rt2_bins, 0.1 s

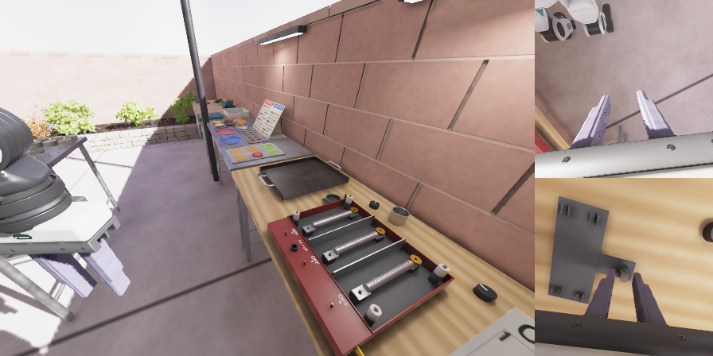R 134 -636 912, 0 0 -100, 93 37 0, 30. L 330 270 1065, 0 0 -100, 0 100 0, 47. Base. Camera 160 -3 1379, 85 -3 -52, -3 -100 0

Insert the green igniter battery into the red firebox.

0 128 128 128 128 128 128 238 128 128 128 128 128 128 162 128 128 128
